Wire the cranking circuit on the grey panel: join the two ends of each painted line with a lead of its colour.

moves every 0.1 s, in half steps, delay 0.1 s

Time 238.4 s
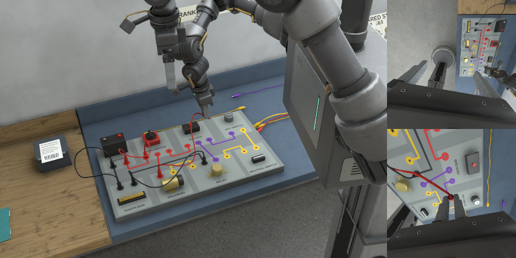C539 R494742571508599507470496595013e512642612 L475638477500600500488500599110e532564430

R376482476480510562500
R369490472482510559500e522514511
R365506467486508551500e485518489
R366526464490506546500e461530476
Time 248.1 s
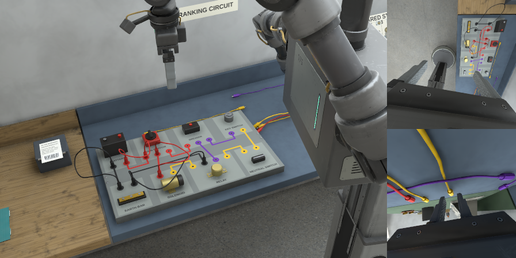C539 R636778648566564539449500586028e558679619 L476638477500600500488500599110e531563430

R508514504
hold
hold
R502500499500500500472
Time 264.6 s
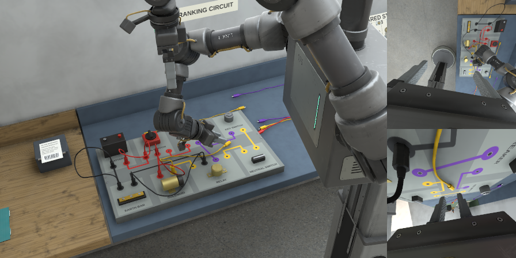C539 R510764562565564540448500585028e479667562 L476638477500600500488500599110e531563430

hold
hold
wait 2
R502502499
R502502499
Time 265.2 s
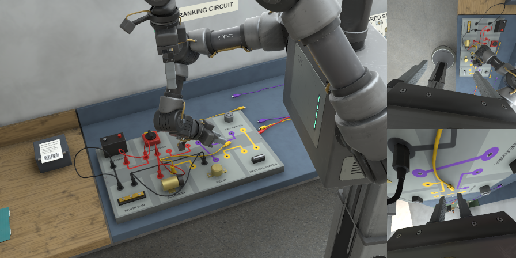C539 R510764562565564540448500585028e479667563 L476638477500600500488500599110e531563430

hold
hold
R509510506
R516522513500498500500
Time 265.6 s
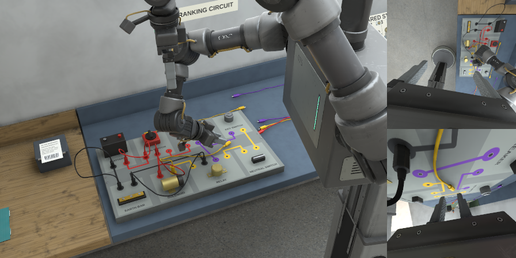C539 R510764562565564540448500585028e479667562 L475638477500600500488500599110e531563430

R523532518
R521534517500496500500
R520532515
R516526509
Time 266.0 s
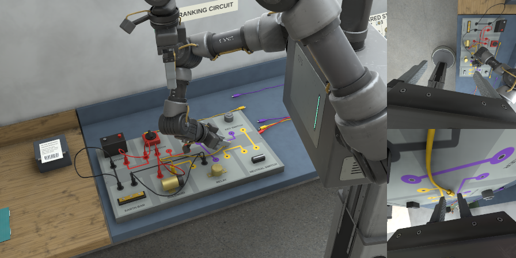C539 R514770565565564541447500585028e480671563 L475638477500600500488500599110e531563430

R509514506
hold
R500500500
R502500499500500500472
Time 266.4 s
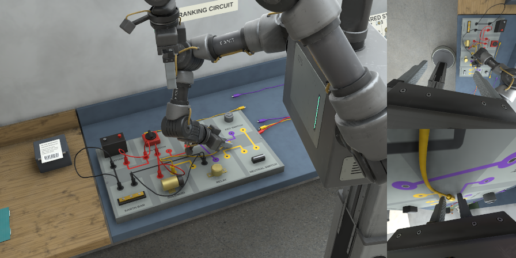C539 R516773566565564541446500584028e481674564 L475638477500600500488500599110e531563430

hold
hold
hold
hold
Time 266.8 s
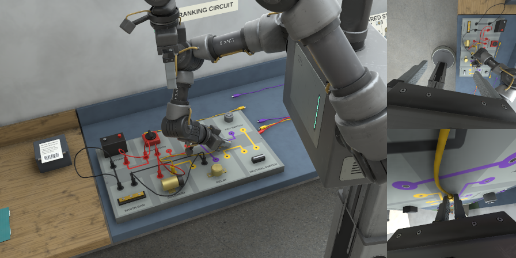C539 R516773566565564541446500584012e482674564 L475638477500600500488500599110e531563430

hold
hold
R499478498
R501456497497500502500
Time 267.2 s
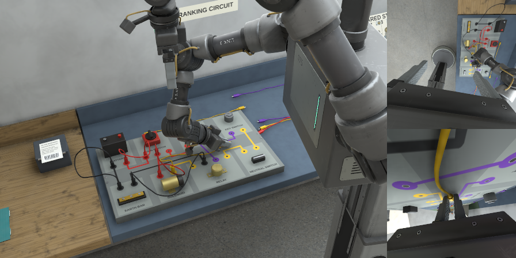C539 R516772566565564541446500584011e482674564 L475638477500600500488500599110e531563430

R501428497486498512500
R506412498476498522500e518400600
R507406500462498529500e545384632
R508410497450500530500
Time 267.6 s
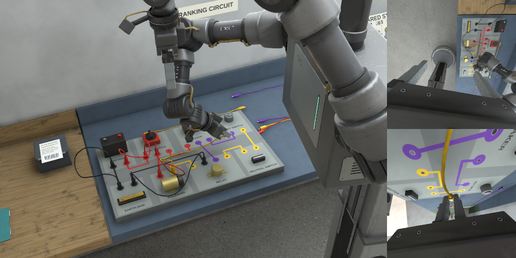C539 R516759566557574535445503583012e482662575 L475638477500600500488500599110e531563430

R502418492444502532500
R491428484442504533500
R473444475442508533500e641470626
R454460466445514533500
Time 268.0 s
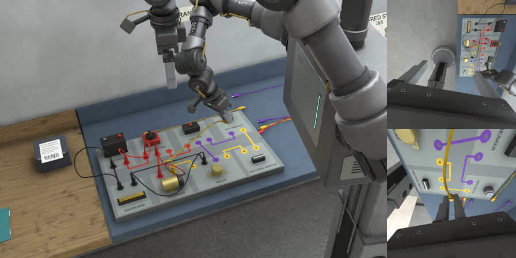C539 R516743564539592503443521580012e501644603 L476638477500600500488500599110e531563430

R437478458450520537500
R428488452455524541500
R423500449466530546500
R419506447476534550500
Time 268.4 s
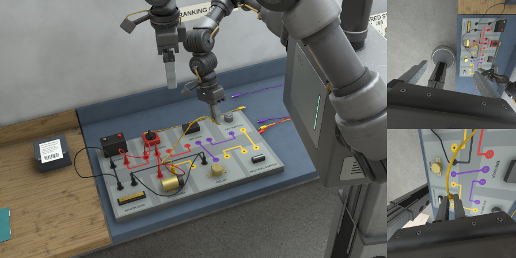C539 R502739555509594467447532579012e527644620 L476638477500600500488500599110e531563430

R422514447490536553500
R427522448500534553500
R437530451505530550500
R448540456510524546500
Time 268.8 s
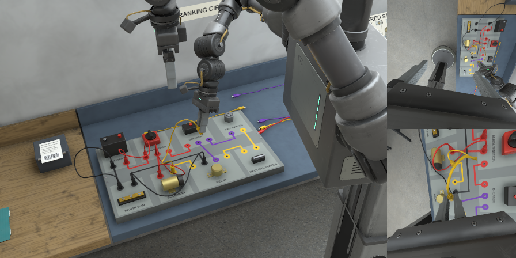C539 R489742546475591466455520587012e529647620 L476638477500600500488500599110e531563430

R463546465510518539500e456556472
R479550473508514533500
R490550482505510525500
R499554488505508521500
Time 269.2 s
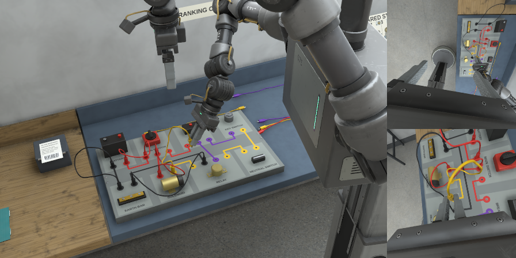C539 R482750540450583475463505593012e522657616 L475638477500600500488500599110e531563430

R500556490503504518500
R503562493500502514500
R501562494
R504556495498500504500
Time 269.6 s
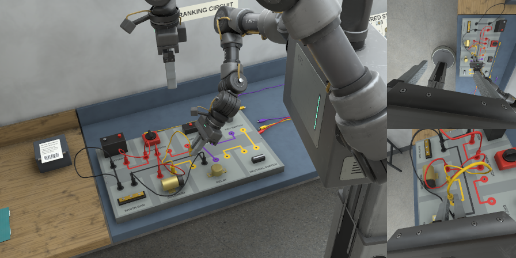C539 R482760539441577478465500594012e522670612 L476638477500600500488500599110e531563430

R504538495
R503522498
hold
R502504499
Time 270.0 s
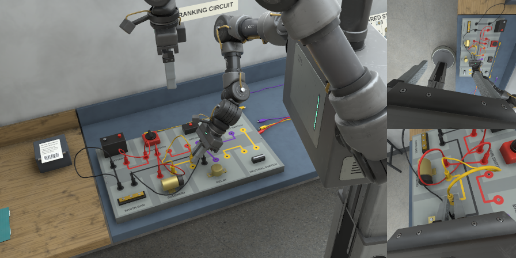C539 R482767539440576477465500594012e521677609 L475638477500600500488500599110e531563430

hold
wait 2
R500506500
R500512500
R502516499
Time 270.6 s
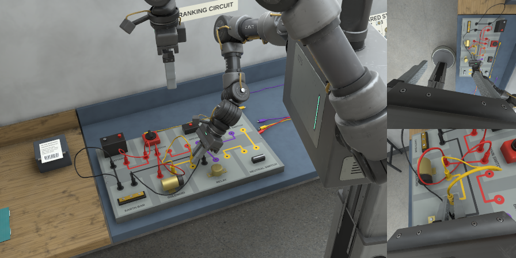C539 R482767538440577477465500594012e521677609 L475638477500600500488500599110e531563430

R502516499
R503516501
R501516502
R501512502
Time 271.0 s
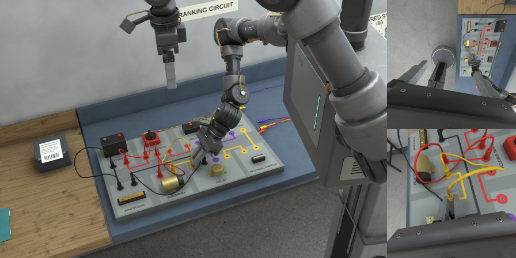C539 R482770538440577477465501594012e521679608 L475638477500600500488500599110e531563430

hold
hold
hold
R500516500e490504492
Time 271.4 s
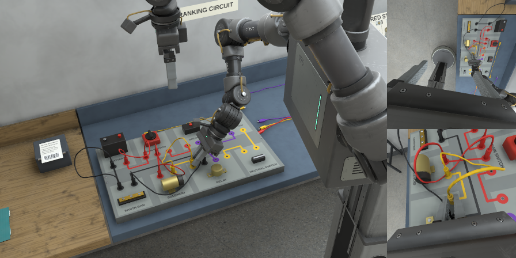C539 R482770538439576477465500594012e521679608 L476638477500600500488500599110e531563430

R500520500
R498526501
R498530501
hold
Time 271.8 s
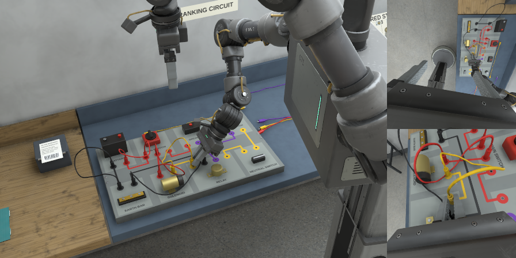C539 R482770538438575477466501594012e521680607 L477638477500600500488500599110e531563430

hold
hold
R499528503
R499526503
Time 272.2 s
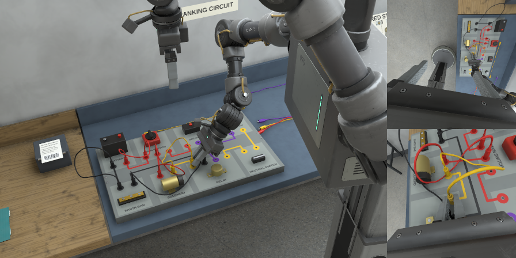C539 R482770538438575477466501594012e521680607 L477638477500600500488500599110e531563430

R501530502
R501536502
hold
hold
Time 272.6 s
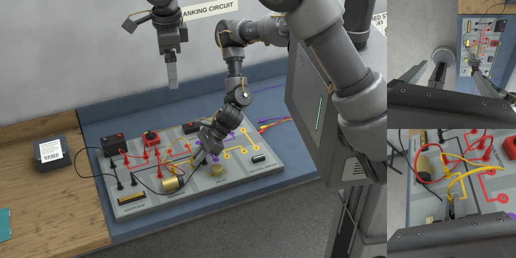C539 R482771538437574477466501594013e521680607 L477638476500600500488500599110e531563430

R501534504
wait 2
R501518504
R503506505
R499496503
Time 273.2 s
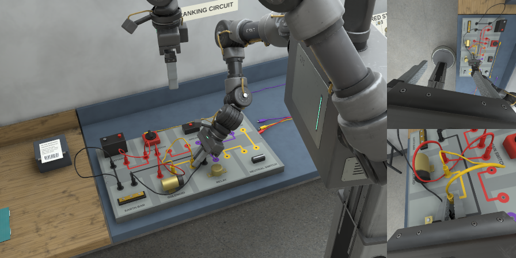C539 R482772538439576477465500594013e521680607 L476638476500600500488500599110e531563430

R499492503502500499500
hold
hold
hold
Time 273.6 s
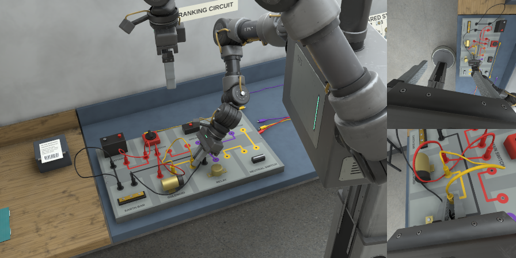C539 R482770539440577477465500594013e521679608 L476638477500600500488500599110e531563430

hold
hold
R500502500
R502500499500500500510
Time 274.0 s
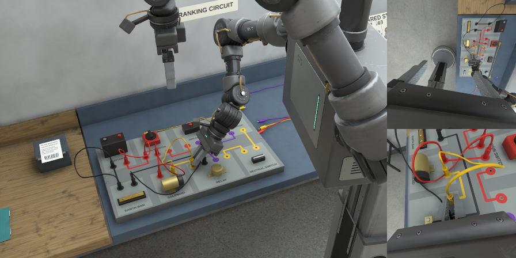C539 R482771539440577478465500594013e521679608 L475638477500600500488500599110e531563430

R502500499500500500504
hold
hold
R500500500500500500483
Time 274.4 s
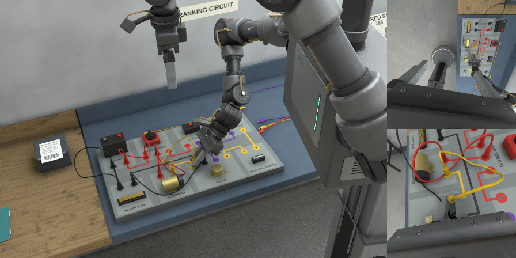C539 R482771539440577478465500594017e521679608 L476638477500600500488500599110e531563430

hold
hold
R500500500
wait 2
R500514500
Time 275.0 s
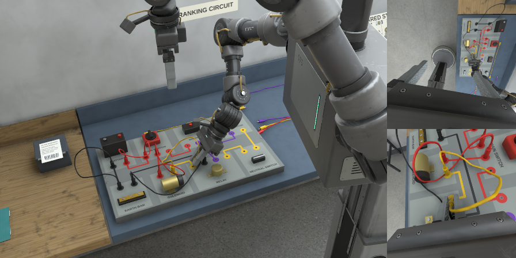C539 R482770539440577478465500594013e521679608 L476638477500600500488500599110e531563430

R500526500
R499530503
R499534503
R499536503
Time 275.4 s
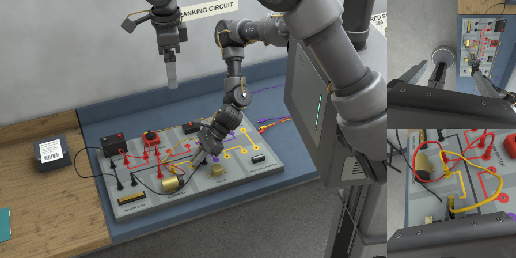C539 R482771538438575477466500594013e521680607 L476638477500600500488500599110e531563430

hold
hold
hold
hold
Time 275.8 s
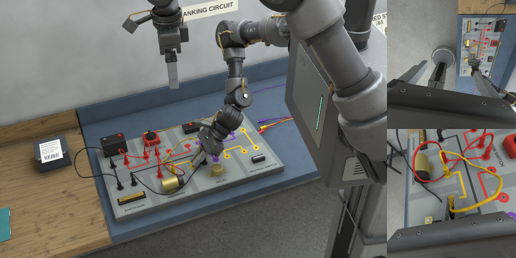C539 R482771538438575477466500594013e522681607 L477638476500600500488500599110e531563430

R502528503
R502526503e489504491
R502532503
R502540503
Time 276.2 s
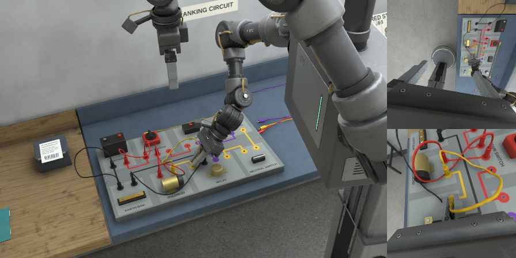C539 R482771538438575477466500594013e521681607 L476638476500600500488500599110e531563430

R502542503
hold
hold
hold
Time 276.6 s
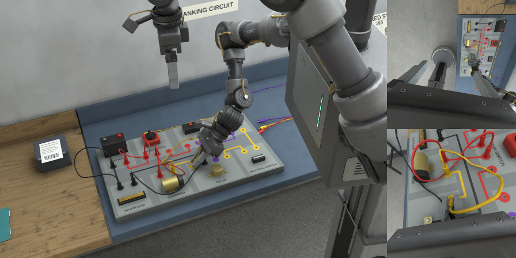C539 R482772538437574477466500594013e521681606 L477638476500600500488500599110e531563430

hold
R502528503
R503524505
R503532505
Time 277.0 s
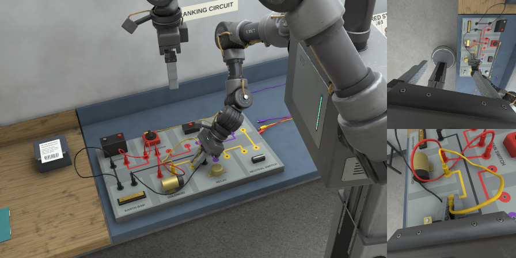C539 R482772538438575477466500594013e521681607 L476638476500600500488500599110e531563430

R503540505
R503542505
hold
hold
